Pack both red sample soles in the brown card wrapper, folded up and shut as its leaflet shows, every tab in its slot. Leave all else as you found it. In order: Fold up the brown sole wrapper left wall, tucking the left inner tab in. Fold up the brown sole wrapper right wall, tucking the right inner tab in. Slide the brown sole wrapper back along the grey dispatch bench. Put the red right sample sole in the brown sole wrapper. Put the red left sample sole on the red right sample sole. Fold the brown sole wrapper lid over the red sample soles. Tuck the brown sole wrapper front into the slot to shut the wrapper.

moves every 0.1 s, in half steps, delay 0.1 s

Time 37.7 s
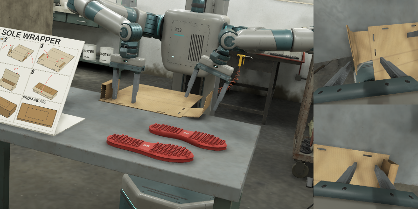C516 R480613649500600500405500532070e422527708 L554607645474596509409472531110e655532645

hold
hold
hold
L484494504505500513500
L471488508511500526500
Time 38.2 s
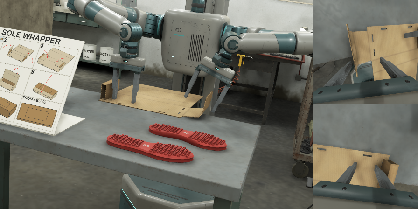C516 R480613649500600500405500532070e422527708 L554607645470595510410468530110e658535647

L459480511514500538500
R499528503 L455472512513500542500e539532521
L453460513513500542500
L452452514513498540500
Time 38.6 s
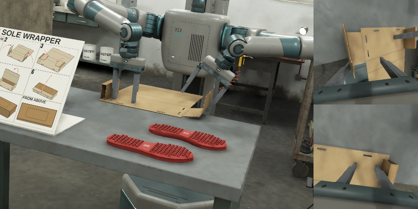C516 R480613649500600500405500532070e422527708 L548605647453587516418451528111e663540649

L450454515510500528500
L458462513
L467466509502500506500
L473472509500500506500
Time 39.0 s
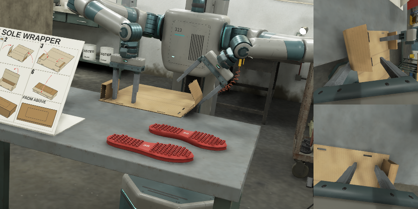C516 R480613649500600500405500532070e422527708 L541597649439577521427436524111e665542650

L483480505500500506500
L490492502501500508470
L499502498
L507512497501500502472
